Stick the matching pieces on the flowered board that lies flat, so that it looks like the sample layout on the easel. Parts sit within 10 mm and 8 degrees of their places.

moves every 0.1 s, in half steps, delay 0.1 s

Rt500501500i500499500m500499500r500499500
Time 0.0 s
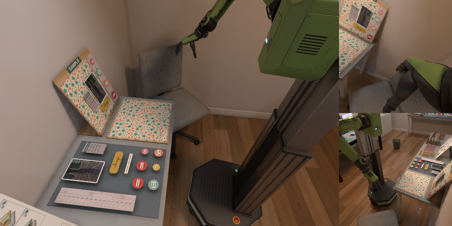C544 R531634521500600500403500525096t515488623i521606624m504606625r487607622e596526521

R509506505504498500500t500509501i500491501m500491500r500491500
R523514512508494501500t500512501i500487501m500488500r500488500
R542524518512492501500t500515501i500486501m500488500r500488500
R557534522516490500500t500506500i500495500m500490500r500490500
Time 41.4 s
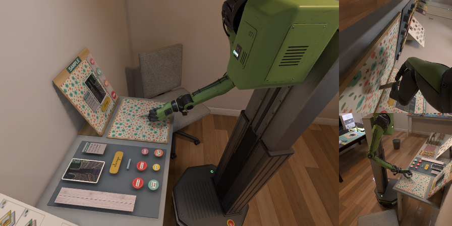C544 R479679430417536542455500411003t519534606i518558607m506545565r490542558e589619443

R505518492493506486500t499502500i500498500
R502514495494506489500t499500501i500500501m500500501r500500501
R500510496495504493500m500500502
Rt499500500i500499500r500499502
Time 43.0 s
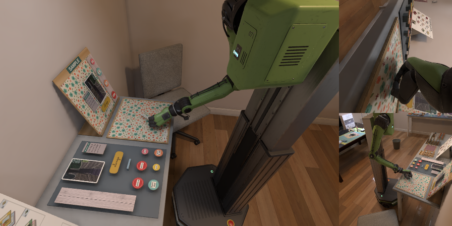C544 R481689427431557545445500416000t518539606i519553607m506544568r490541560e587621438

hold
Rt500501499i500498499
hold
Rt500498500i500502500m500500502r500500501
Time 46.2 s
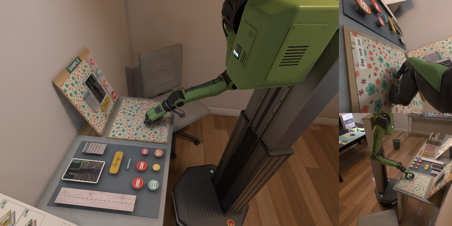C544 R481690427472591530414490451013t516527606i517567608m507544574r490540566e582622440

R498502505478528491500t502499501
R500502504478528493500
R500502504480526493500
R500502504488516496500
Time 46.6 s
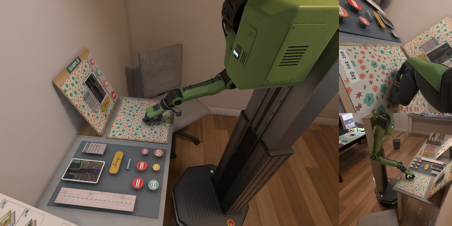C544 R482690427484597519405490471013t517527606i517567608m507544574r490540566e580622441

R499502503496506500500
hold
hold
R507488512500502500500t500501500i500498500
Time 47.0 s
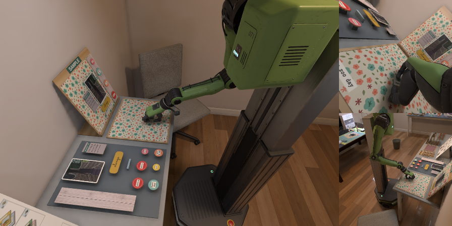C544 R482690428487598514403490479013t517527606i517567608m507544574r490540566e579622442

R514474527t500506498i501494498m500500498r500500498
R526468546502506499500t501512495i502489495m500500497r500500497
R537474563499508498500t501513495i502488495m500500497r500500497
R546480577499510498500t500497501i500501501m500500502r500500502
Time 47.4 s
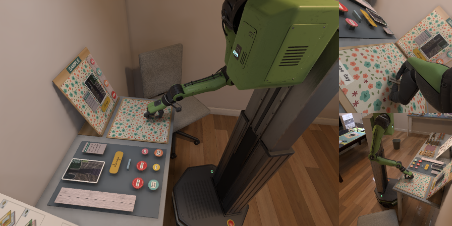C544 R486686434488598515402491482001t518535603i519558605m507544572r490540564e584617452

R551482585497510497500t499492504i498508504m500500502
R555480588494510496500m500500502
R556478586493508494500m500500501
R553478578491506493500i500501500
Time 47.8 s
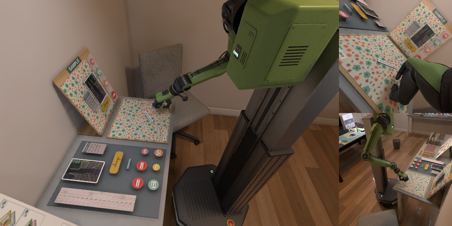C544 R497681452492599512401493489008t517530606i518564608m507544573r490540566e588601475

R549478567488504492500
R541480553488504490500
R534482539489502489500
R520490520
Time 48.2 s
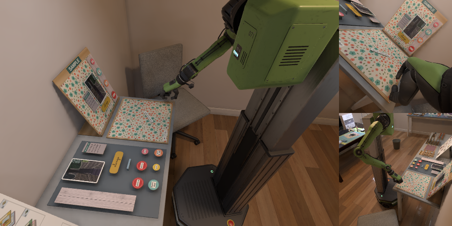C544 R507677465499600504400499492009t517530606i518564607m507543574r490540566e583581492

R507496506499500496500
hold
R500498500500500500500
R500500500
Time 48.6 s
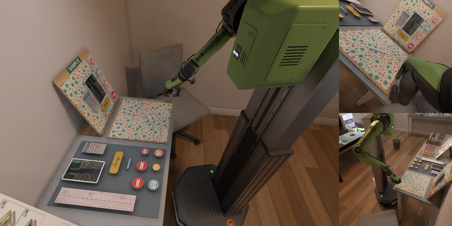C544 R509676467501600503400501492009t517530606i518564607m507543574r490540566e582579493

hold
hold
B500500507
B500500520
